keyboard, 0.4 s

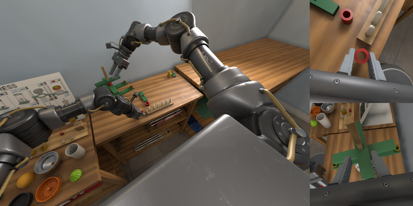R -250 363 526, -56 72 -42, -60 0 80, 43. L -86 549 380, 39 84 38, 69 0 -72, 29. Camera 592, 0 76 65, 100 0 0

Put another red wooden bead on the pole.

R> d98 f1 w18 i1 e29 l2 L> a41 r81 w34 x11
